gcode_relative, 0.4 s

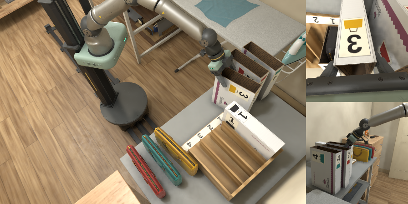R 795 -148 229, 54 -23 -81, 40 92 0, 76. Base. Camera 762 -809 1142, -26 44 -86, 95 29 -13

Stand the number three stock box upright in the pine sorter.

G91 G1 X0.2 Y-0.1 Z0.6 A0.0 B0.0 C0.0 S53.0
